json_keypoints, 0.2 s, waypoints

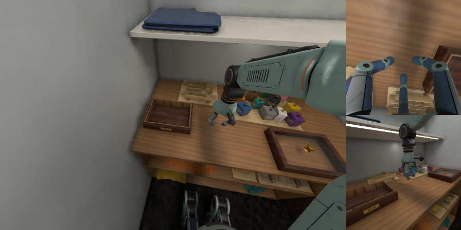R 430 57 98, 0 0 -100, 37 93 0, 46, tips 0 -31 147, 27 15 146, -27 16 147. Base. Camera 64 222 565, 62 10 -78, 16 -99 0
{"arm": {"points": [429.7, 57.7, 217.8, 418.1, 26.7, 97.8, 442.4, 88.0, 97.8], "thumb": [0.0, -31.1, 146.6], "index": [26.5, 15.4, 146.3], "middle": [-26.7, 15.9, 146.8]}, "base": [0.0, 0.0, 0.000]}

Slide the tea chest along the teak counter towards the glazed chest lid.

{"arm": {"points": [438.5, 111.3, 218.0, 431.7, 79.8, 97.7, 445.8, 144.2, 98.2], "thumb": [0.0, -31.4, 146.5], "index": [26.5, 15.3, 146.4], "middle": [-26.7, 16.0, 146.7]}, "base": [-0.1, -0.2, 0.000]}
